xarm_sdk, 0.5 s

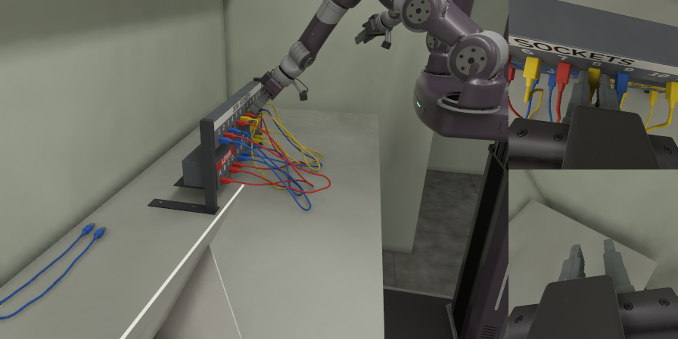R 317 -527 360, 55 -65 -53, -76 -65 0, 28. L 620 -9 206, 65 -1 -76, -1 -100 1, 14. Base. Camera 301 1204 563, 23 -88 -41, -97 -25 -1
right.set_servo_cartesian([316.6, -527.2, 359.9, -180.0, -58.2, -49.5])
right.set_gripper_position(250)
left.set_servo_cartesian([619.6, -9.4, 206.0, 179.5, -40.4, -0.1])
left.set_gripper_position(123)
base.move(0.0, 0.0, 0.0)

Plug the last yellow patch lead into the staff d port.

right.set_servo_cartesian([317.2, -527.1, 359.8, -180.2, -58.1, -49.3])
left.set_servo_cartesian([630.0, -9.4, 207.4, 179.3, -41.9, 0.1])
left.set_gripper_position(0)
